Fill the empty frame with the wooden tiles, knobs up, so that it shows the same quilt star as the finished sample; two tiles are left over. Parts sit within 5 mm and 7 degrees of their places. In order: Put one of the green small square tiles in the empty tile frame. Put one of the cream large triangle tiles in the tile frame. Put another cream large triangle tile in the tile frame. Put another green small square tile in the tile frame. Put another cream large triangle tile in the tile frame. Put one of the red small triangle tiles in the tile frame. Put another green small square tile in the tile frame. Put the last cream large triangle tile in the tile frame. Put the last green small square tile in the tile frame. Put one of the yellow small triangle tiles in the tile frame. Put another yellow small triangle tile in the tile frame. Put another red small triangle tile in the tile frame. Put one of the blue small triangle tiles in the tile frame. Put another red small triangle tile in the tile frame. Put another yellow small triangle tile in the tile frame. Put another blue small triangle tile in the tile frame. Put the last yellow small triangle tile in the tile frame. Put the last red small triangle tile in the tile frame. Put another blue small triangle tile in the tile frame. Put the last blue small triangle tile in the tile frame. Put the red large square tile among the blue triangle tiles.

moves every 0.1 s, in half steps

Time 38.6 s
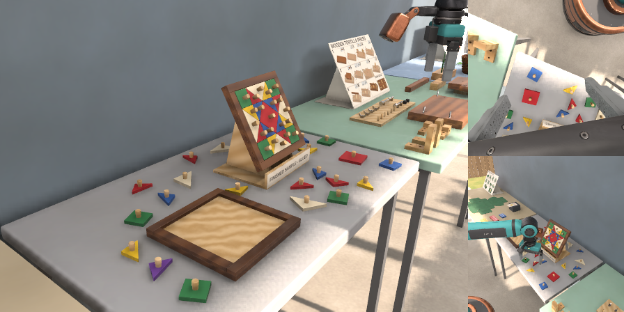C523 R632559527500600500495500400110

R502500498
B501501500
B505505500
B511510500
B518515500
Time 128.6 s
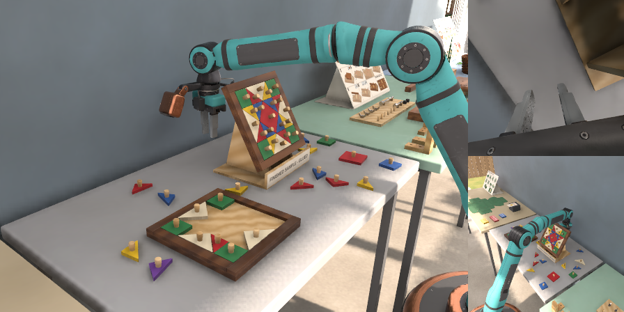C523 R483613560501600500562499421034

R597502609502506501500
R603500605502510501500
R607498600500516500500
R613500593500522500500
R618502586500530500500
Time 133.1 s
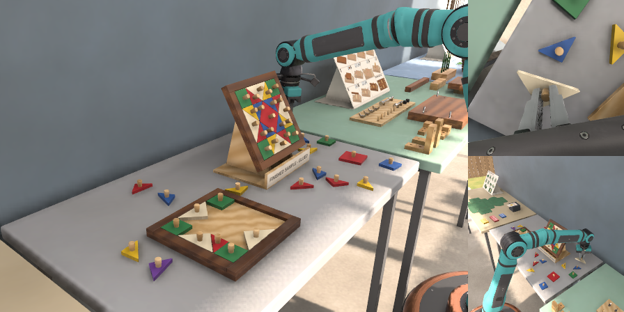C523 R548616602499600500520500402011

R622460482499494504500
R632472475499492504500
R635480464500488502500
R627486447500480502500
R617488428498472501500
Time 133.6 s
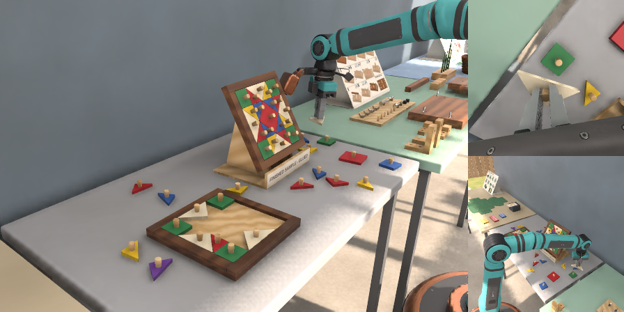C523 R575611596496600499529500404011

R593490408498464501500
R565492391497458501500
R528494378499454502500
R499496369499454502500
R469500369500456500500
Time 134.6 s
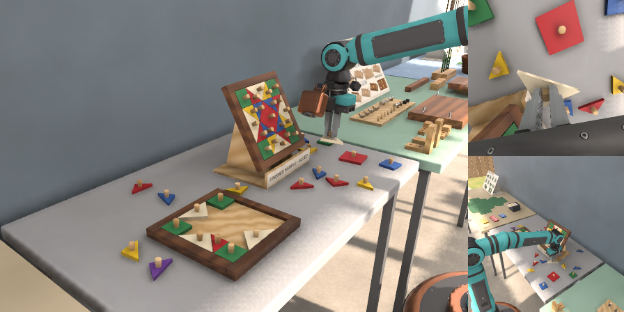C523 R571610547498600497576500435011

R418504383500470500500
R415504383500472500500
R415504381500474500500
R415504382500474500500
R413504384500474500500
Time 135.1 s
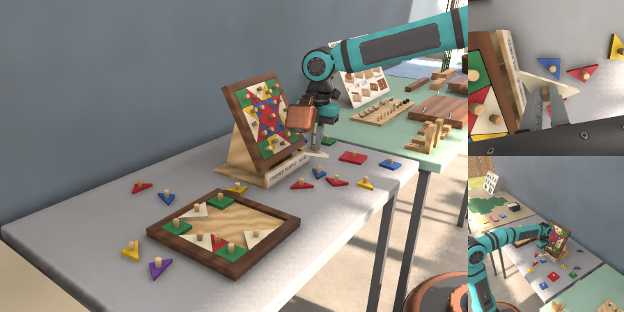C523 R554611523499600498587500451011

R413504386500476500500
R412504386500476500500
R411504385500476500500
R410502387501476502500
R409504388501478502500
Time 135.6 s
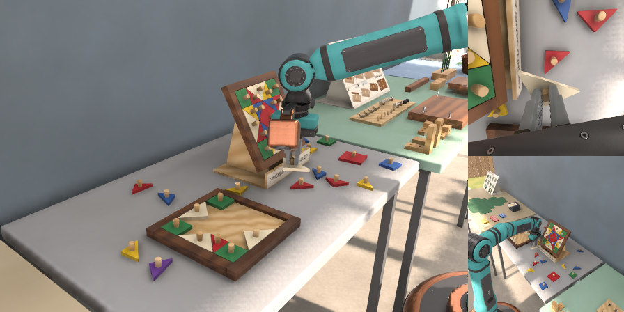C523 R536612501500600499594500467011

R408506389500478500500
R407508389500478500500
R405512390500478500500
R408516392500478500500
R416518402500480502500
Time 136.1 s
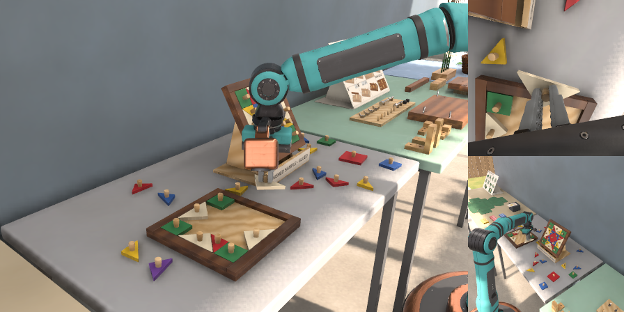C523 R517614478501600500598499482011

R429518416498484502500
R447516438498488502500
R464510459
R481506478500496500500
hold
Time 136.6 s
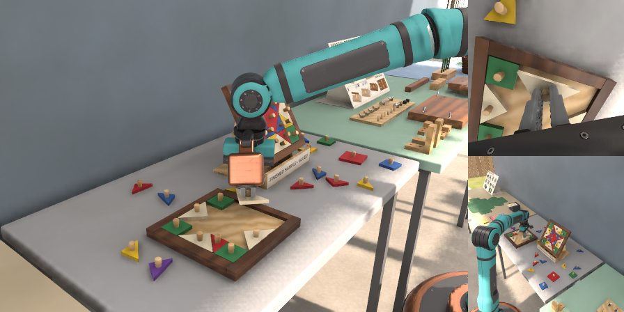C523 R508617468500600500599500489011

R498500496
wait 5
R502500502
hold
hold
R502510502
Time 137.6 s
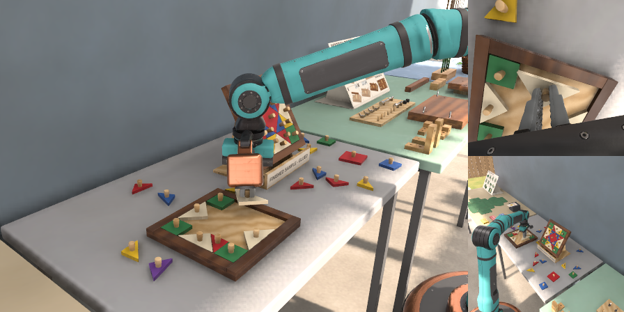C523 R508617468500600500599500490011

R502522502500498500500
R502532502
R502536502
R504530502
R504522504
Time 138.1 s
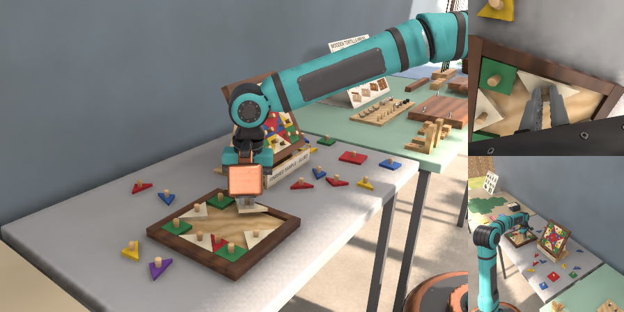C523 R508623468501600500600499490011

R504514504
R502510504
hold
R502502500
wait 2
R502502500500500500511
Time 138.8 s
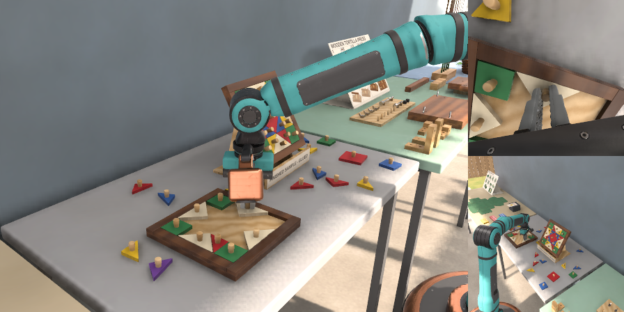C523 R508625469500600500600500490011

hold
hold
hold
R502486500
R502466500
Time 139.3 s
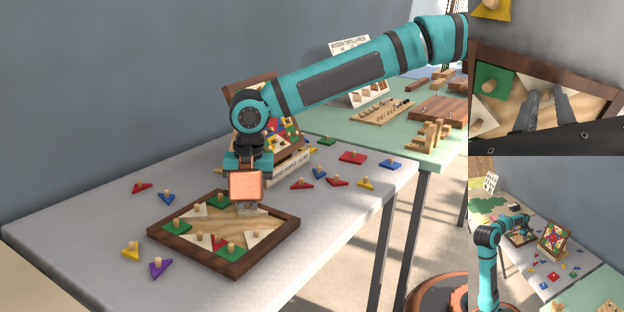C523 R508625469501600500600499490022

R506450503500502502512
R513448511500506502500
R529456525500512500500
R547464543498520500500
R566470562498528500500
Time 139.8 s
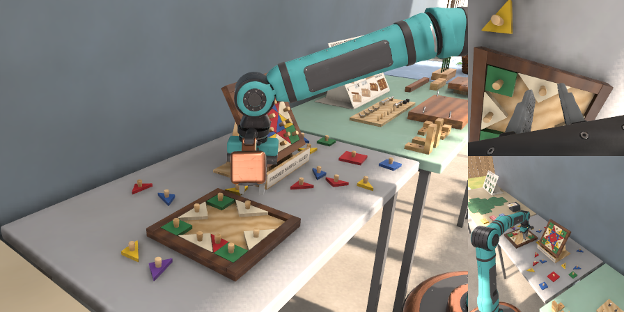C523 R511616472500600500599500485034

R585476578498536500500
R595484587500540500500
R602490594500542500500
R604492595500544500500
R606494596500544500500
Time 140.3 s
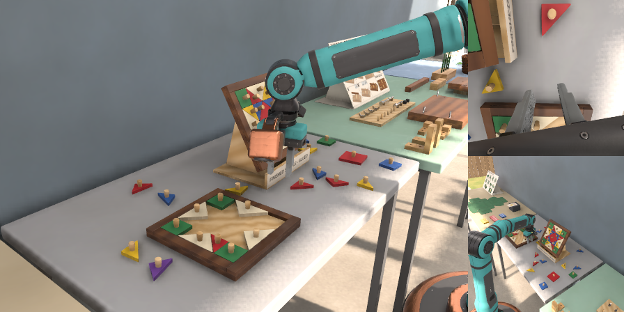C523 R530613489499600498591500458034

R605494595500544500500
R606494595500544500500
R604494595500544500500
R603494596500544500500
R603496597500544500500
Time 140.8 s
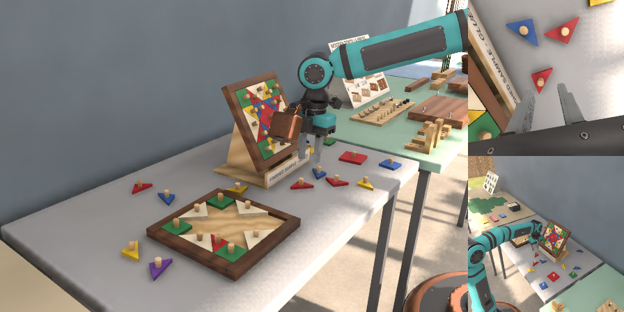C523 R551612509498600498573500432034

R603496596500546500500
R603496598500546500500
R600496599500546500500
R598496600502546501500
R595496602502548501500
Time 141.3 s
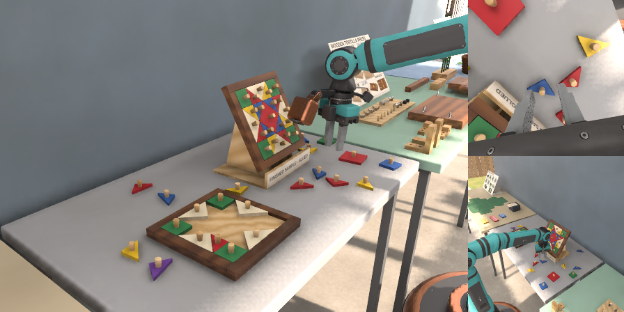C523 R572611530497600497547499412034

R589496604503548499500
R581496607503548499500
R570500606501548498500
R555500605502548499500
R539502605502548498500
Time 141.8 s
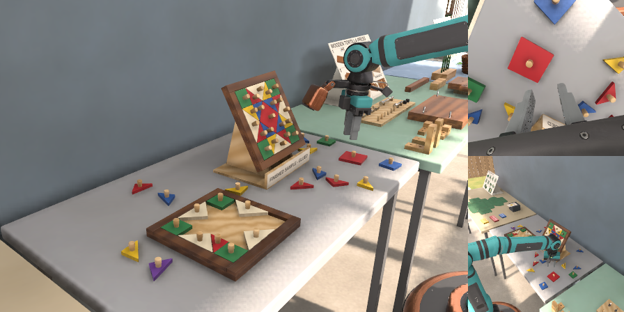C523 R588611551495600498514499401034

R521502604503548496500
R504510605500548496500
R488516606500548496500
R473526604502548496500
R462534604501546496500
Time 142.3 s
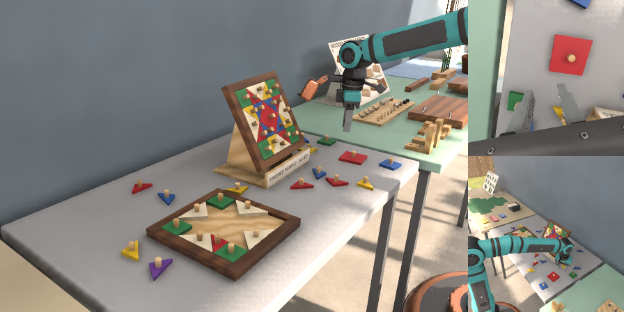C523 R589613573497600499479499402034

R455540596501544496500
R456544586501538496500
R462538567501530497500
R472530547501522497500
R484520527
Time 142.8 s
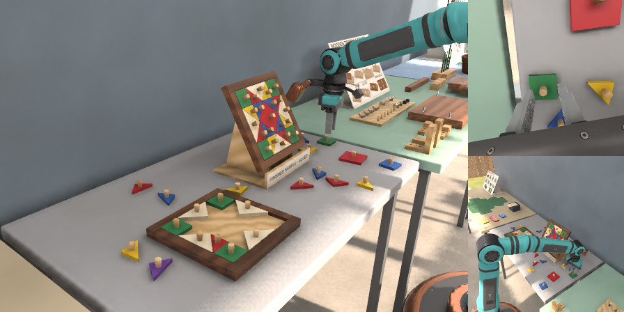C523 R580621589500600499454500411034

R493510513500506500500
hold
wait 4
R501500497
R500500496
hold
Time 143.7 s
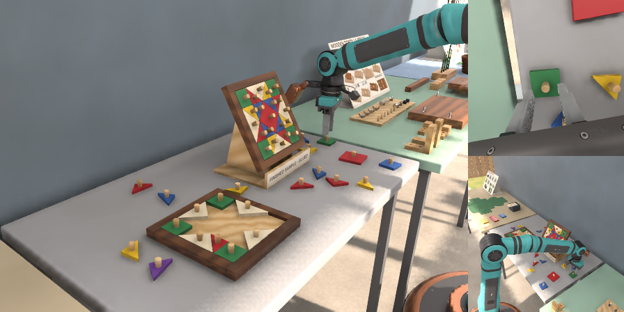C523 R579622591500600499452500412034

hold
hold
R501510502
R501522502
R501530502
R501530502
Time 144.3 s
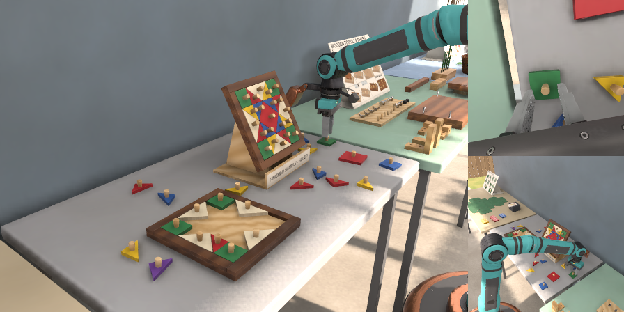C523 R579625591500600499452499412034

R500524500
R500516500
R502508499
hold
hold
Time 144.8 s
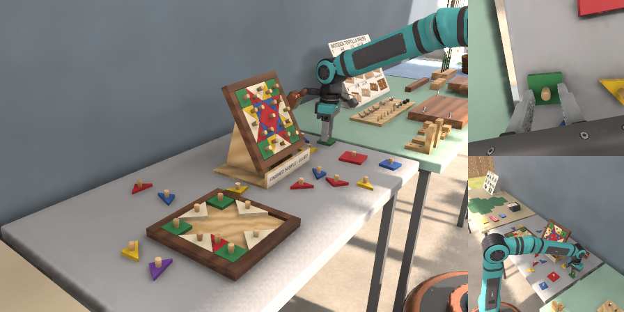C523 R579628592500600499452500412034

R501500497500500500466
hold
hold
hold
R502498499
R502486499
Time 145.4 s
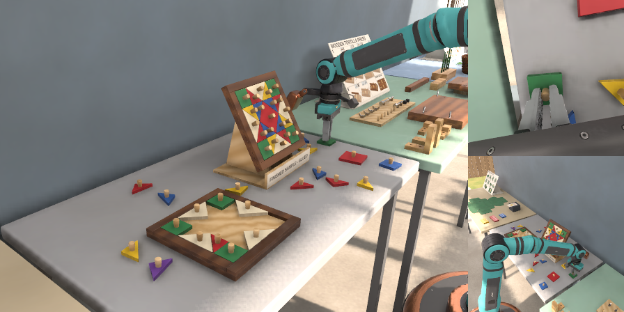C523 R579629591500600499452500412011

R501472497
R503452489
R507438476503502501500
R514432451501504502500
R521438427501506502500
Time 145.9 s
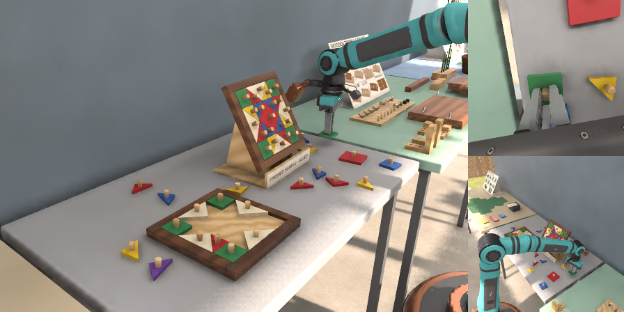C523 R580619588500600500451500413011

R528448399501508502500
R533462380501510502500
R533474367502510503500
R531484362502510503500
R523488360501508502500
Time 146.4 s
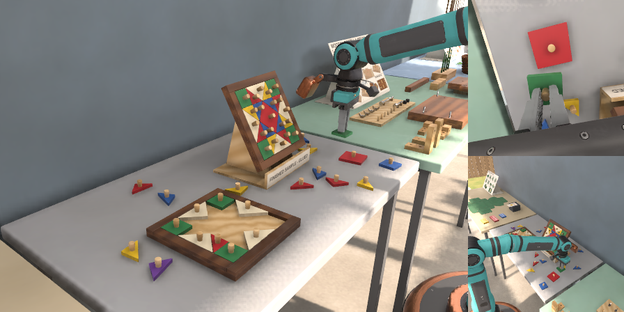C523 R586612565498600502445500416011

R516492359499506503500
R502494359
R489496358499502503500
R473496361
R459498363
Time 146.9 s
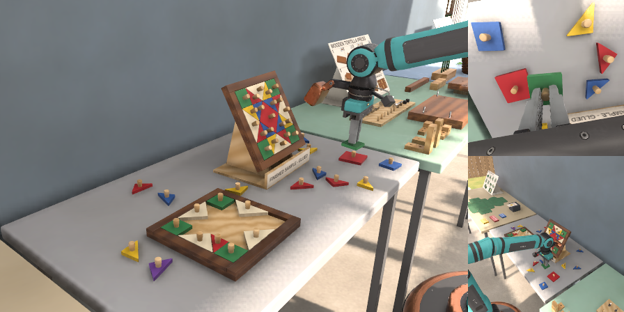C523 R586610536497600503443501418011

R446500369
R434502373497498499500
R426502379497496499500
R420502380
R418502382497496499500
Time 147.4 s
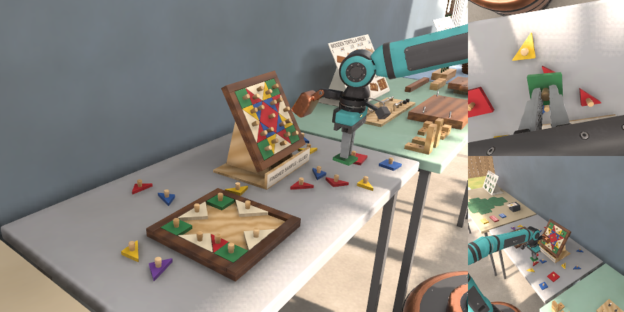C523 R573611510498600503444501417011

R413504385497496499500
R412504388497496499500
R407504391497496499500
R404504393497496499500
R402506394497496499500
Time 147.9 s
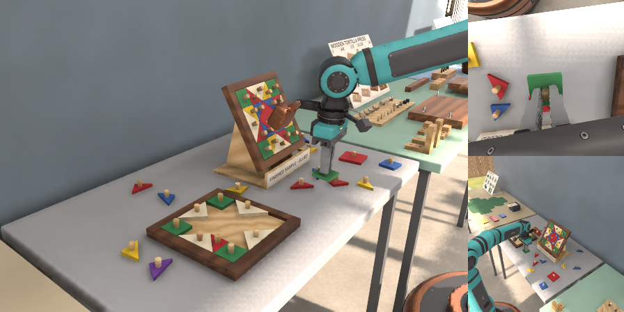C523 R555611487499600502446501416011

R397508397497496499500
R397510399497496499500
R395516403497494499500
R398520405
R406520414497496499500
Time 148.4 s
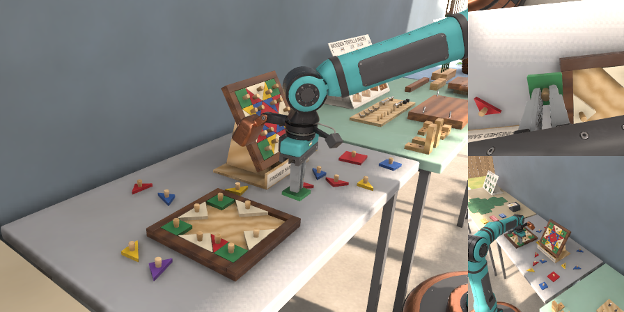C523 R534614467500600501449501414011

R419520425
R440516445497498499500
R460512463
R480506481
hold
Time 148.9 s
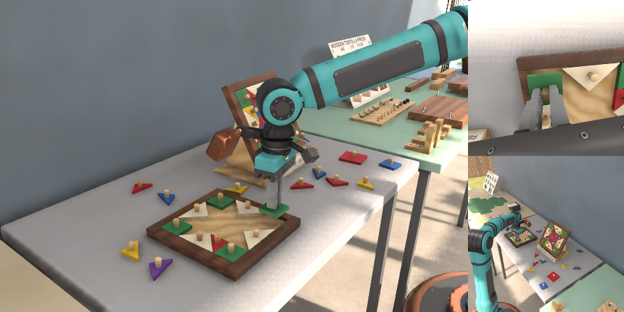C523 R522617455500600500450500413011

hold
R500500500
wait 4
R502498503
hold
hold
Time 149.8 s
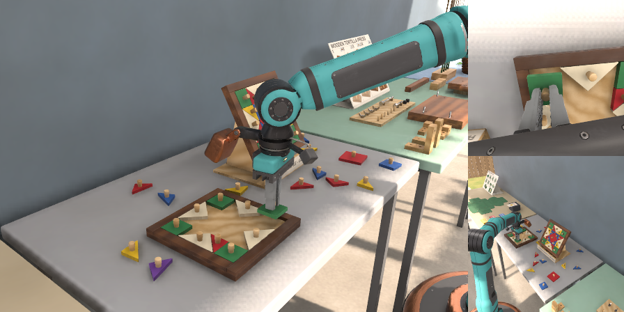C523 R521617455500600500450500413011

R503498501
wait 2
R502510499500498500500
R500520500
R500532500
R503536501
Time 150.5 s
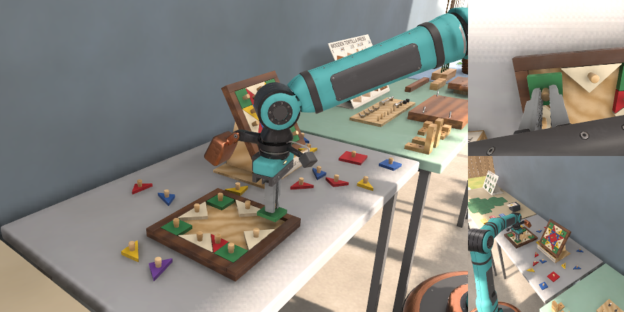C523 R521620455500600500451500413011

R505532502
R505522502
R503514501
R503510501
R503508501
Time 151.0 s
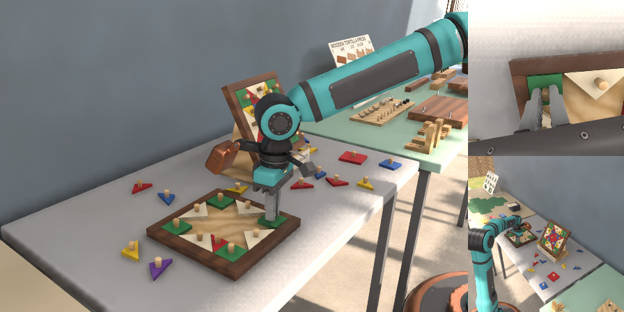C523 R521625455500600500451500413011

hold
hold
hold
R502500499500500500510
hold
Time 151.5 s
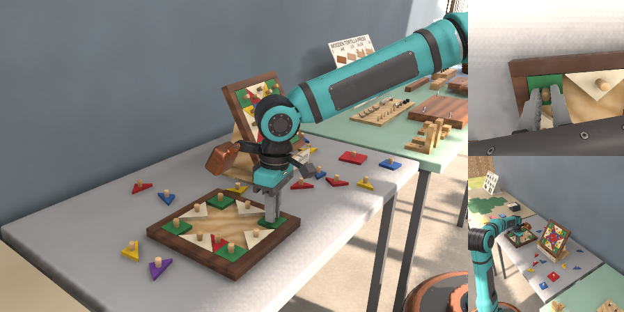C523 R521625455500600500451500413021

hold
hold
R503488501
R503466501
R506452503500500500512
R513448511
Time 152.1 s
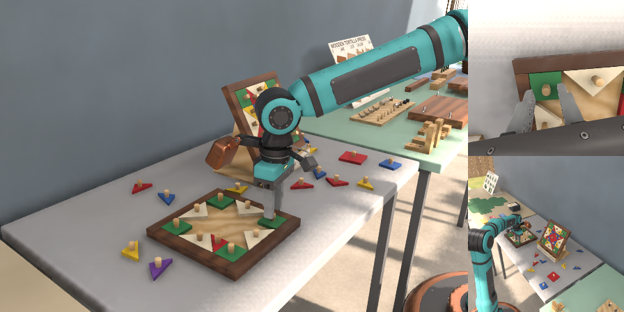C523 R522620456500600500451500413033

R528456521501502502500
R548464537
R569472553500504500500
R587478568500506500500
R599486577500508500500
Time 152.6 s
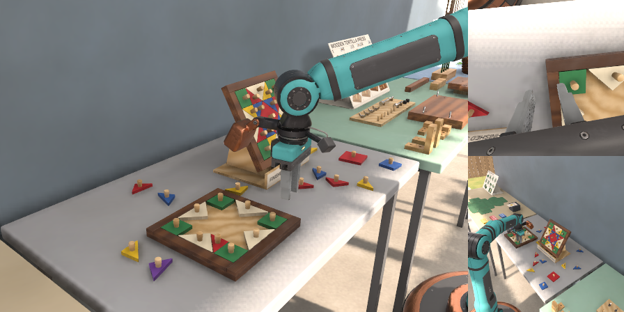C523 R533614465500600499449499414033

R606492582500508500500
R607496585502508499500
R608500586502508499500
R609500585502508499500
R610500584502508499500
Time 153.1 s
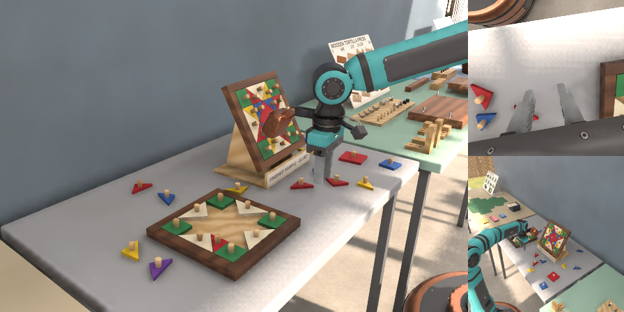C523 R555613483500600499444499417033

R609502583502506499500
R608506583502506499500
R608514583502506499500
R606524584502508499500
R601532580502508499500
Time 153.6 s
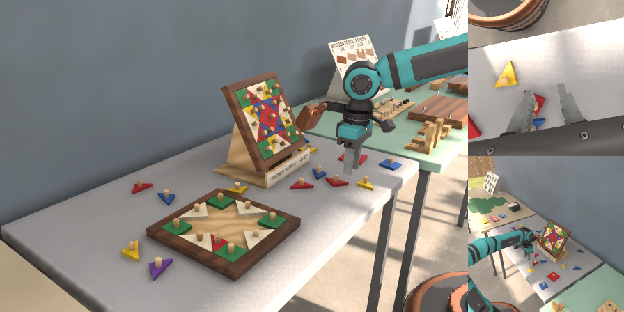C523 R577616500500600499440499420033

R590534570
R571532556502504499500
R551526539
R531518524502502499500
hold
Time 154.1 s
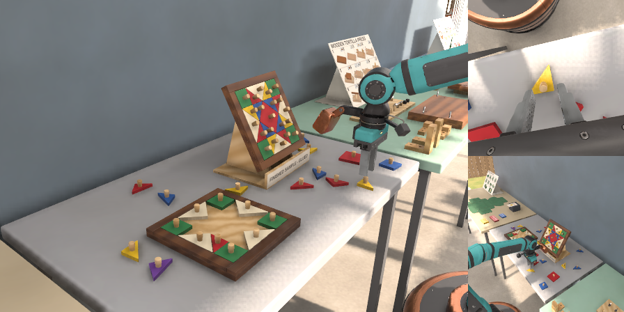C523 R589621509500600499437500422033

R507504505
hold
hold
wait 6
R500512500
R500524500
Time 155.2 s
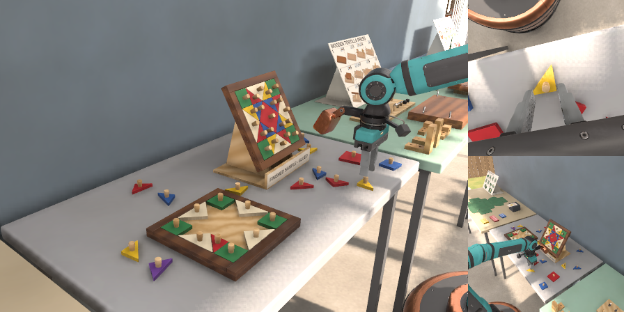C523 R590622510501600500437500422033

R498534501
R498534501
R500528500
R500518500
R502510499
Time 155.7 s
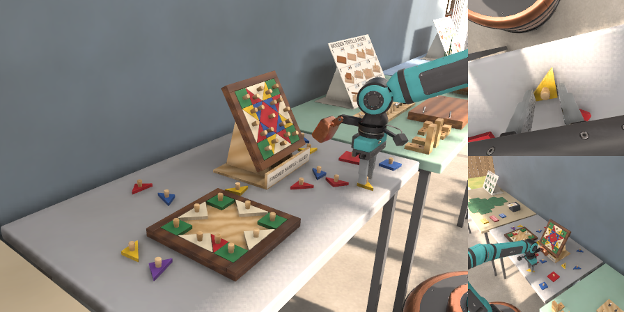C523 R589628510501600500437500422033

hold
hold
R502500499501500502466
hold
hold
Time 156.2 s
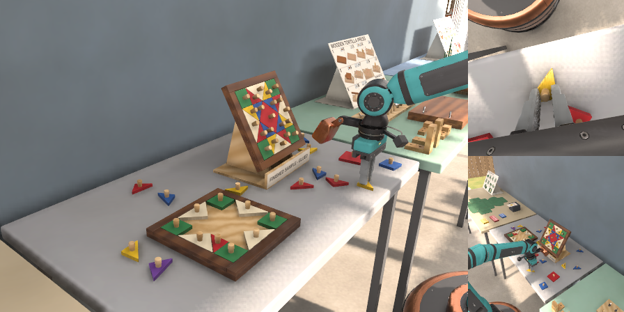C523 R589629510500600500437500422012

hold
R500498500
R500488500
R500474500
R493454495500504500500
R484440487500508500500
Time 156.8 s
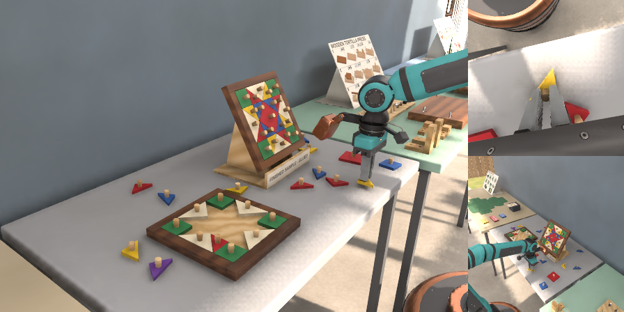C523 R589625510500600500437500422011

R466436474500516500500
R447444461500524500500
R426456445500534500500
R410470436499540501500
R402482428499544501500
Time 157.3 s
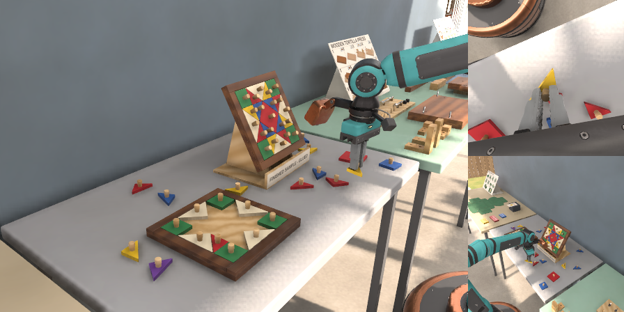C523 R578614502500600501424501435011

R398492426499546502500
R396496425499546502500
R396500425498546499500
R395500426498546499500
R394500425500546500500
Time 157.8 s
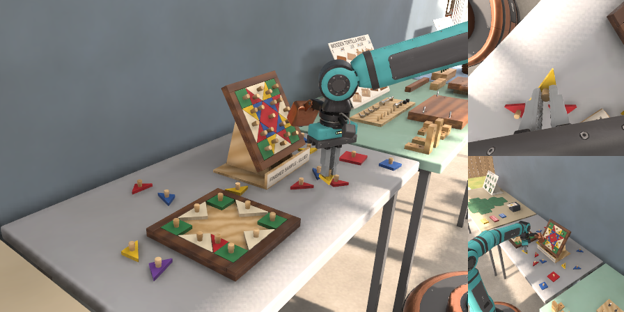C523 R556613487501600501407501464011

R392500425499546502500
R391500426499546502500
R390500428500546502500
R388500430500546502500
R386500432498546500500
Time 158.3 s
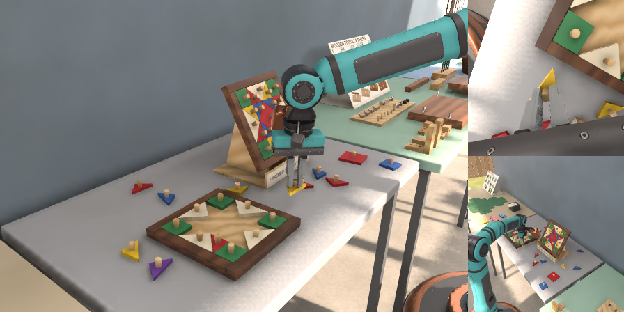C523 R533613472500600501400500496011

R384500434498544500500
R382502435498542500500
R381502437500542502500
R381504438498542502500
R380506440498542502500
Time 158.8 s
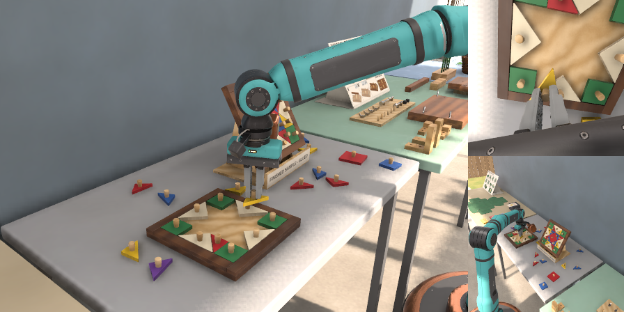C523 R508613458500600501404500528011

R381510441498540501500
R384512442498540501500
R394514449498536501500
R411514455498532501500
R434512468498522501500
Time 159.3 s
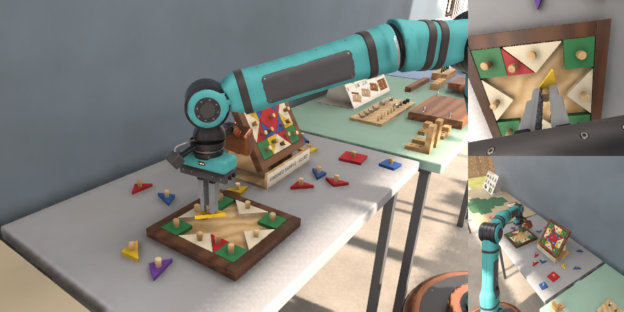C523 R485616447501600500415501553011

R456508478499514503500
R479504490501508502500
R492502496
R500500500500502500500
hold
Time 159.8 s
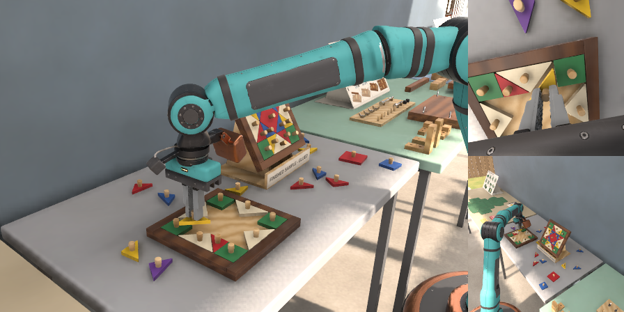C523 R479617444500600500419500559011

R503498500
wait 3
R503496500
hold
hold
R504508502500498500500
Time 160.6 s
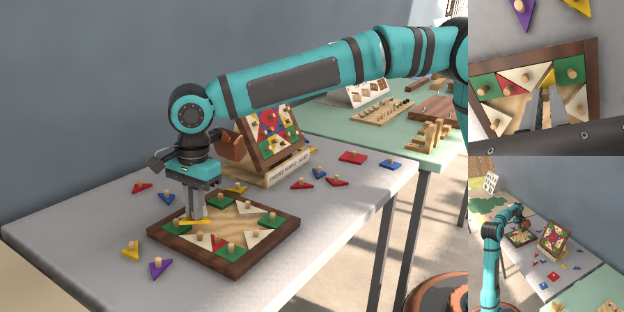C523 R479617444500600500419500559011

R505518504
R504530505
R502534503
R500530500
R495522496
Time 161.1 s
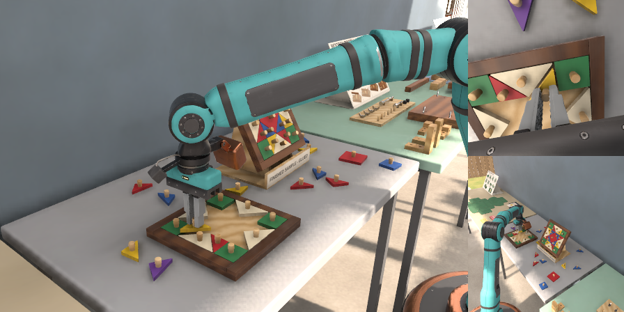C523 R479622444501600500419501558011

R495514496
R496510498
R500506500
hold
hold
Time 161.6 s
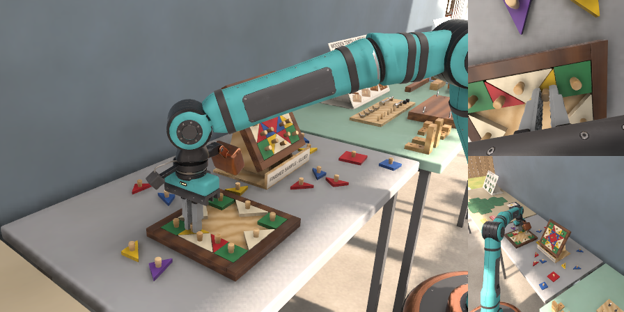C523 R478625444500600500419500558011

hold
R503498500500500500511
hold
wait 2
R503496500
R503478500
